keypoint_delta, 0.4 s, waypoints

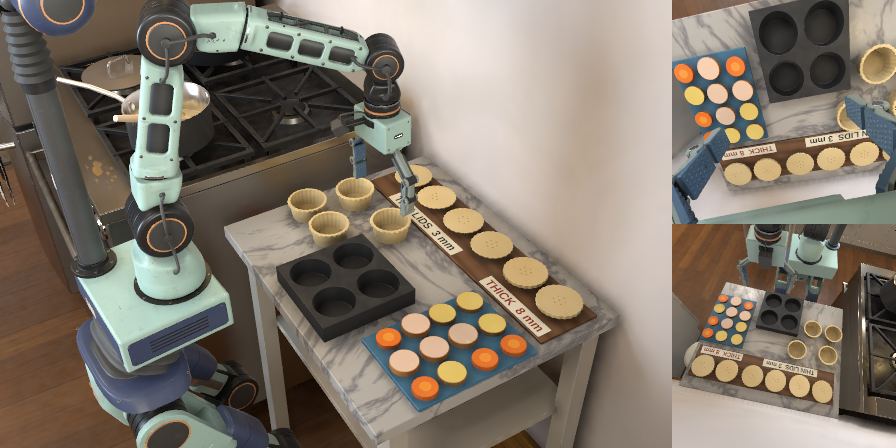R 52 871 1200, 0 100 0, -55 0 83, 138. Base. Camera 1941, -3 62 79, 100 4 0

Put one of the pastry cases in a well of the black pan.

R501509512483500536519500464 B500500500
